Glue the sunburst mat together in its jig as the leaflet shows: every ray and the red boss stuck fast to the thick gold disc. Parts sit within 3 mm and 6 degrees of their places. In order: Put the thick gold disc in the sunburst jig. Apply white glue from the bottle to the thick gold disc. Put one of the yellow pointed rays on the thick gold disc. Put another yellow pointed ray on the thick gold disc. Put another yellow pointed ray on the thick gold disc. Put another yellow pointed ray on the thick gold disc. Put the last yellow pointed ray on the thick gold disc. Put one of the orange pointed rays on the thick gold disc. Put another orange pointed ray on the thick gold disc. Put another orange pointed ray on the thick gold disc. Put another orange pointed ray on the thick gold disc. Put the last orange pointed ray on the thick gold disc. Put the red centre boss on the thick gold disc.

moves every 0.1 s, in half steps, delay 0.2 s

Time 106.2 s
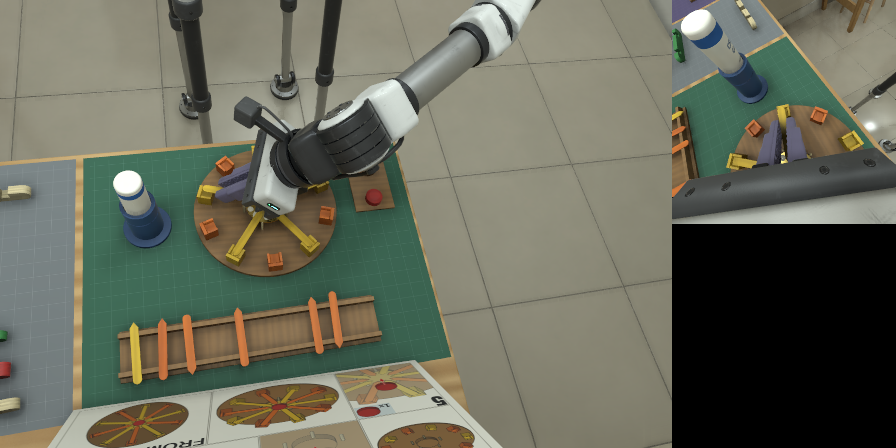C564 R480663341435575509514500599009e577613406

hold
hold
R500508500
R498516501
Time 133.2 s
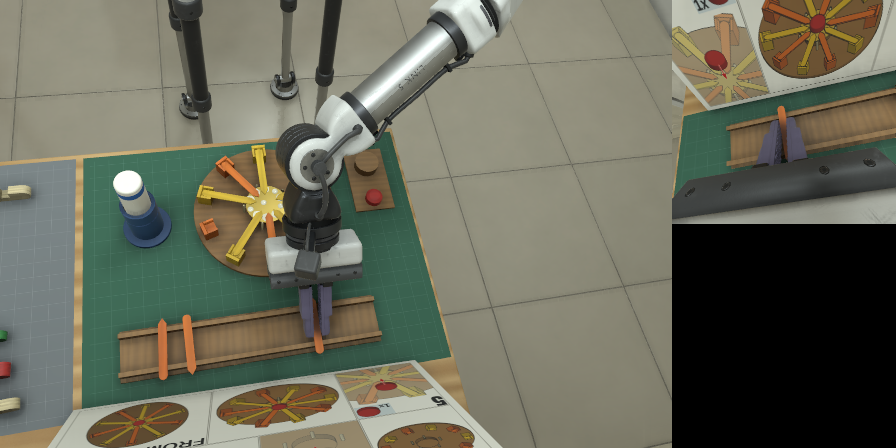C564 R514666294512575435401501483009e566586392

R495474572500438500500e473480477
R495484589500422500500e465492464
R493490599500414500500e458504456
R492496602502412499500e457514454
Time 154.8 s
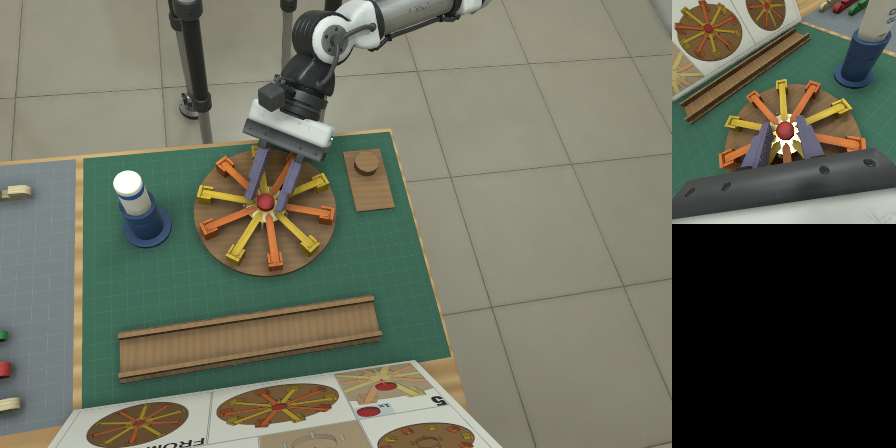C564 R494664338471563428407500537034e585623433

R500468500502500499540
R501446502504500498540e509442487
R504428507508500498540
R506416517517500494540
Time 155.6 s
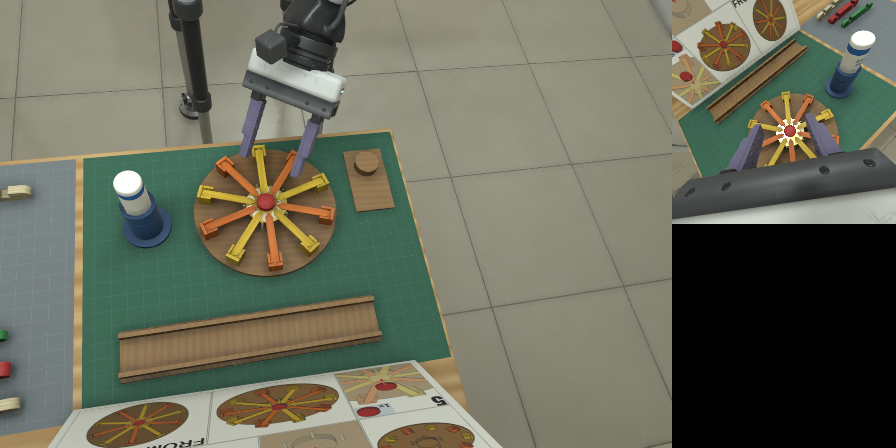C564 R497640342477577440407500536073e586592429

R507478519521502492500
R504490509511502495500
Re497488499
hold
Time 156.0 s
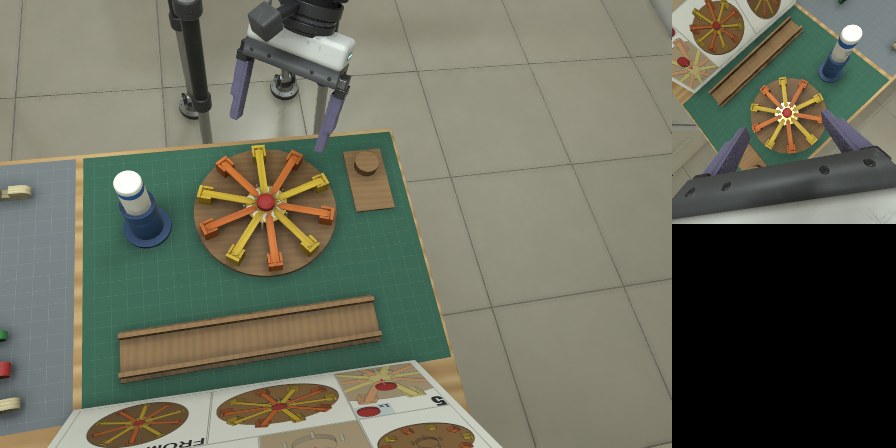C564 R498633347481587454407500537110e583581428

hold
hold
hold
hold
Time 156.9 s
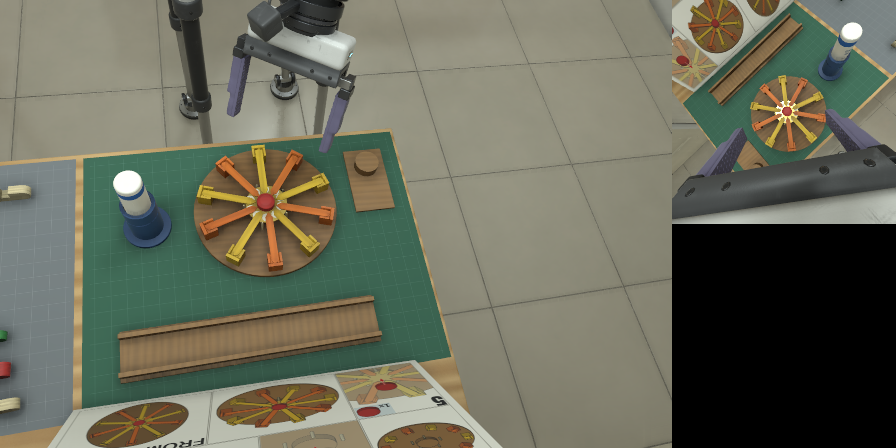C564 R498633347482587454407500537110e583580428

hold
hold
hold
hold
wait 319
done
